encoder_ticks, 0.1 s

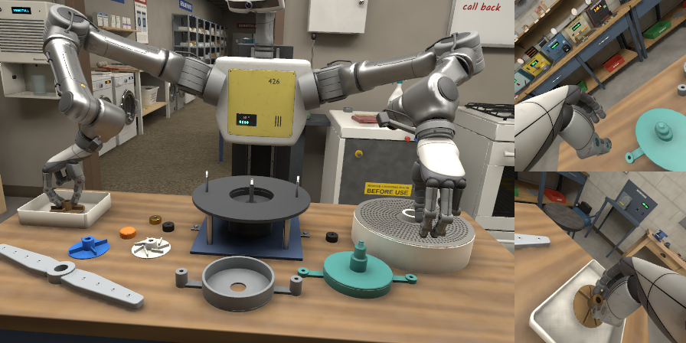R joints 103 80 -122 108 -109 79 -50, 524 -461 864, -1 0 -100, 18 -98 0, 17, tips 16 32 133, 26 65 135, 7 65 135, -11 47 60. L joints 95 71 -102 100 69 -46 62, 751 324 962, 0 0 -100, -100 0 0, 38, tips 14 -23 134, 26 -78 136, 7 -78 135, -11 -43 71. Torso joints 631. Base. Camera 1382 57 1245, -95 -5 -31, -6 100 4
3225,2956,659,3278,811,2946,1476,17,16,32,133,26,65,135,7,65,135,-11,47,60,3129,2851,890,3190,2836,1519,2759,38,14,-23,134,26,-78,136,7,-78,135,-11,-43,71,631,0,0,2048

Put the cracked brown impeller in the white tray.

3210,2948,659,3276,802,2937,1489,1,13,42,131,26,63,134,6,58,132,-11,46,60,3129,2851,890,3190,2836,1519,2759,38,14,-24,134,26,-78,136,7,-78,135,-11,-43,71,631,0,0,2048
